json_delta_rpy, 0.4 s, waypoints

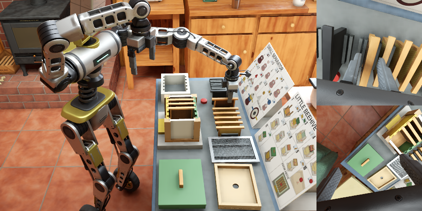R 393 -90 1307, 0 0 -100, 0 100 0, 110. L 587 375 914, 0 0 -100, 50 -86 0, 30. Base. Camera 963 -895 1877, -42 67 -61, 86 51 -4

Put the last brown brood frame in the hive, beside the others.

{"left": {"position": {"x": -0.1, "y": 0.0, "z": 0.0}, "rotation": {"roll": 0.0, "pitch": 0.1, "yaw": 0.0}, "grip": 0.00}, "base": {"forward": -0.2, "left": 0.0, "turn_left": 0.0}}
